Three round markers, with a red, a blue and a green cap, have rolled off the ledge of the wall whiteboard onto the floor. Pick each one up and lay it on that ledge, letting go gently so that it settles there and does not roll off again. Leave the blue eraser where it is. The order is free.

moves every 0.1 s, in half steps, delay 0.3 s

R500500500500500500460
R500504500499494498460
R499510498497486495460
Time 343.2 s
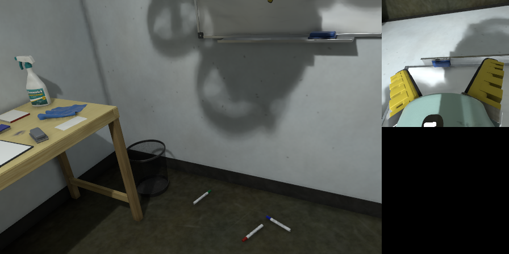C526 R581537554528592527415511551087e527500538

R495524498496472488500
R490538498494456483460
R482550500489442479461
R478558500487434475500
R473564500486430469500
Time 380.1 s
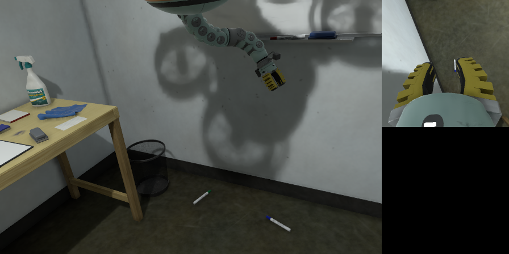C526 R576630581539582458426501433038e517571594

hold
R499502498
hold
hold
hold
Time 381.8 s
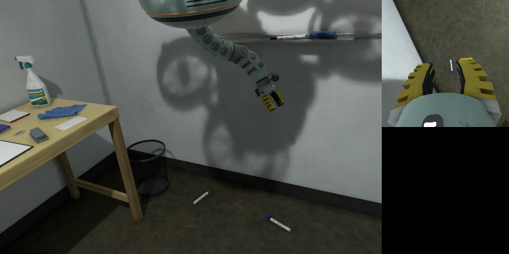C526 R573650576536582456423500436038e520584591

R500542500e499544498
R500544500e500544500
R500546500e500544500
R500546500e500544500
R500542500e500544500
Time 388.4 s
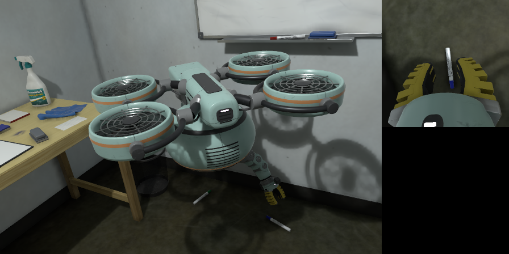C526 R573780575536582456423500436038e521712591

R501542502e499544498
R500546500e500544500
R500544500e500544500
R499542498e500544500
R500542500e500544500
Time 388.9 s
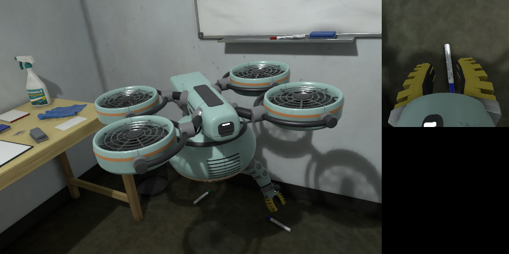C526 R573791576536582456423500436038e521723591

R500544500e500544500
R500542500e499546498
R500540500e497546499
R498534501e493546499
R500524500e495534498
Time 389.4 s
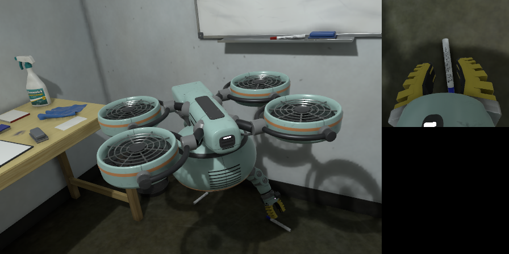C526 R573801576536582456423500436038e521734591

R500514500e497518499
hold
hold
hold
hold
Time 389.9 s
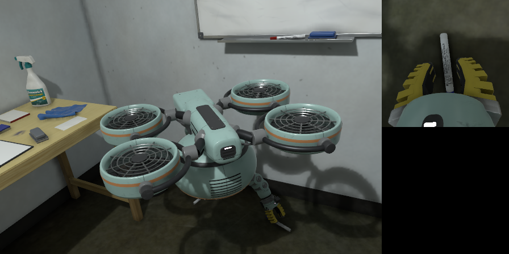C526 R573808575536582456423500436038e520743591

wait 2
R499504498500502500500
R498508496
R498510496
R498510496502502499500
R499510498
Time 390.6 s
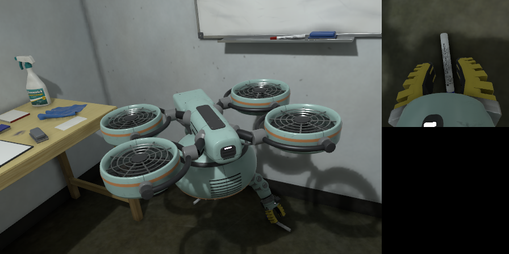C526 R573808575536582456423500436038e520743591

R499512498501502502500
R500512500
R501510502
R501510502
R500510500
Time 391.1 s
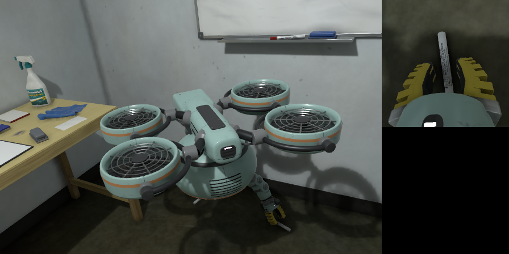C526 R573811575535582456422500438038e522743591

R499508498
R500508500
R498510501
R498508501
R501506502
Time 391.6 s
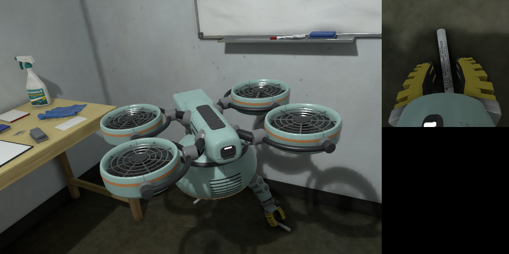C526 R573813575535582455422500438038e524742592

R501508502
R500500500
R500500500502500499497
hold
hold
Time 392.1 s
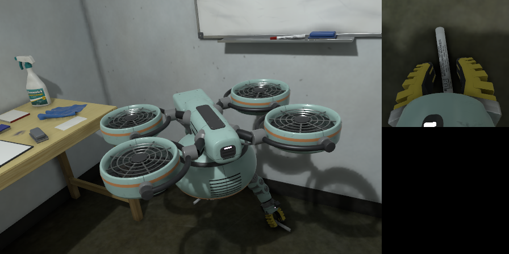C526 R573814575535582455422499438039e527741592

hold
hold
R501500502500500500471
hold
hold
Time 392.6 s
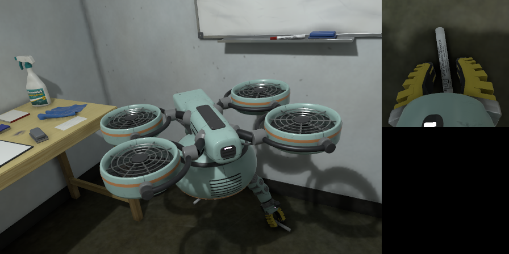C526 R573814575535582455422500438038e526742592

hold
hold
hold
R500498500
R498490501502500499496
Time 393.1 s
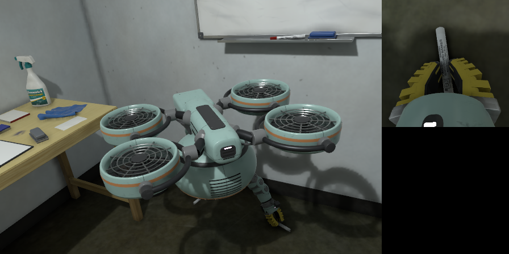C526 R573814575535582455421500438014e526742592

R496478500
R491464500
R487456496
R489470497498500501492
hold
